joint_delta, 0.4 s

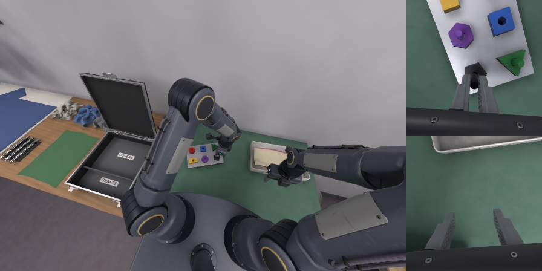R joints -37 18 -47 135 -13 31 3, 303 -244 956, 0 0 -100, 0 -100 0, 54. L joints -36 57 -10 99 -27 44 141, 425 26 881, 0 20 -98, 100 -1 0, 11. Torso joints 573. Base. Head 14 54. Camera 43 16 1577, 56 14 -81, 24 -97 0

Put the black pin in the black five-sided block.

L501503499500499496500489 B500500500 E500499
